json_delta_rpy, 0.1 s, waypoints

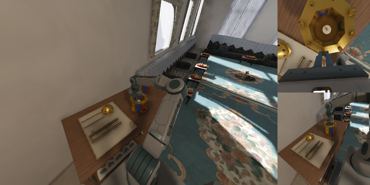R 483 -302 193, -1 0 -100, -79 -61 1, 11. Base. Camera -13 121 795, 58 -54 -61, -68 -74 1

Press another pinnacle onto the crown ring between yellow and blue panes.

{"arm": {"position": {"x": 0.0, "y": 0.7, "z": -12.5}, "rotation": {"roll": 0.3, "pitch": -0.6, "yaw": 0.3}, "grip": 0.00}}
